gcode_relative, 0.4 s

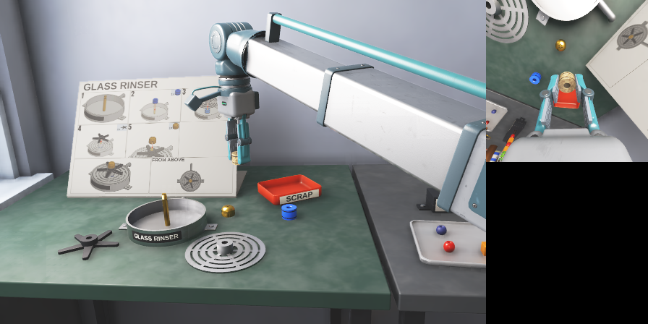R 802 -289 121, 0 0 -100, 93 -37 0, 28. Base. Camera 270 370 362, 59 -75 -29, -79 -61 -6

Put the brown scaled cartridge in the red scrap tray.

G91 G1 X-33.2 Y-77.0 Z-31.0 A0.0 B0.0 C0.0 S0.0
